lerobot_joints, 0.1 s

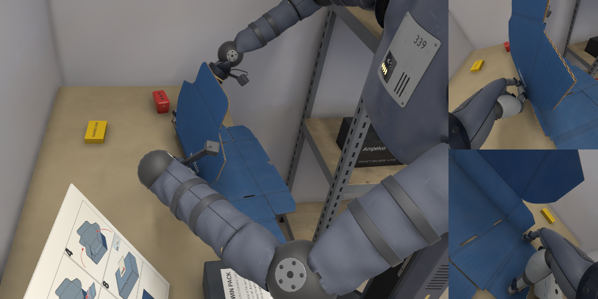R joints 12 73 -50 91 92 -18 -31, 439 -413 14, 3 1 -100, 88 48 3, 96, tips 13 -14 122, 23 99 126, 6 105 125, -10 40 67, -22 39 59. L joints 45 13 -65 73 82 -63 -24, 444 -67 61, -41 -9 -91, -28 96 3, 0, tips 33 -78 95, 27 -109 122, 5 -40 64, -10 -37 59, -22 -38 54. Torso joints 792. Base. Camera 457 594 723, -9 -78 -63, -100 4 8
{"right_j1.pos": 12.2, "right_j2.pos": 73.0, "right_j3.pos": -49.7, "right_j4.pos": 90.9, "right_j5.pos": 92.3, "right_j6.pos": -18.5, "right_j7.pos": -31.3, "right_grip.pos": 100, "right_thumb_x.pos": 13.2, "right_thumb_y.pos": -13.6, "right_thumb_z.pos": 122.3, "right_index_x.pos": 23.2, "right_index_y.pos": 99.3, "right_index_z.pos": 126.1, "right_middle_x.pos": 6.4, "right_middle_y.pos": 105.4, "right_middle_z.pos": 125.4, "right_ring_x.pos": -10.2, "right_ring_y.pos": 39.9, "right_ring_z.pos": 66.6, "right_little_x.pos": -21.7, "right_little_y.pos": 38.8, "right_little_z.pos": 59.5, "left_j1.pos": 44.9, "left_j2.pos": 13.3, "left_j3.pos": -65.3, "left_j4.pos": 73.1, "left_j5.pos": 81.7, "left_j6.pos": -63.5, "left_j7.pos": -23.9, "left_grip.pos": 0, "left_thumb_x.pos": 32.5, "left_thumb_y.pos": -78.0, "left_thumb_z.pos": 94.7, "left_index_x.pos": 26.7, "left_index_y.pos": -109.1, "left_index_z.pos": 121.5, "left_middle_x.pos": 5.4, "left_middle_y.pos": -39.9, "left_middle_z.pos": 63.8, "left_ring_x.pos": -9.6, "left_ring_y.pos": -37.2, "left_ring_z.pos": 58.7, "left_little_x.pos": -22.0, "left_little_y.pos": -37.5, "left_little_z.pos": 54.0, "t1.pos": 791.8, "forward.pos": 0.0, "left.pos": 0.0, "turn_left.pos": 0.0}

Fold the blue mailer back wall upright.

{"right_j1.pos": 11.9, "right_j2.pos": 71.3, "right_j3.pos": -50.3, "right_j4.pos": 88.5, "right_j5.pos": 92.7, "right_j6.pos": -19.1, "right_j7.pos": -32.9, "right_grip.pos": 89, "right_thumb_x.pos": 18.2, "right_thumb_y.pos": -3.6, "right_thumb_z.pos": 125.3, "right_index_x.pos": 21.3, "right_index_y.pos": 93.2, "right_index_z.pos": 127.2, "right_middle_x.pos": 6.7, "right_middle_y.pos": 91.6, "right_middle_z.pos": 126.3, "right_ring_x.pos": -10.4, "right_ring_y.pos": 40.0, "right_ring_z.pos": 67.0, "right_little_x.pos": -21.5, "right_little_y.pos": 38.8, "right_little_z.pos": 59.3, "left_j1.pos": 44.4, "left_j2.pos": 15.5, "left_j3.pos": -70.9, "left_j4.pos": 84.7, "left_j5.pos": 70.0, "left_j6.pos": -59.1, "left_j7.pos": -13.7, "left_grip.pos": 0, "left_thumb_x.pos": 33.0, "left_thumb_y.pos": -77.9, "left_thumb_z.pos": 94.8, "left_index_x.pos": 31.3, "left_index_y.pos": -111.0, "left_index_z.pos": 120.9, "left_middle_x.pos": 5.4, "left_middle_y.pos": -39.8, "left_middle_z.pos": 63.5, "left_ring_x.pos": -9.4, "left_ring_y.pos": -37.7, "left_ring_z.pos": 59.4, "left_little_x.pos": -22.0, "left_little_y.pos": -37.5, "left_little_z.pos": 53.9, "t1.pos": 790.0, "forward.pos": 0.0, "left.pos": 0.0, "turn_left.pos": 0.0}
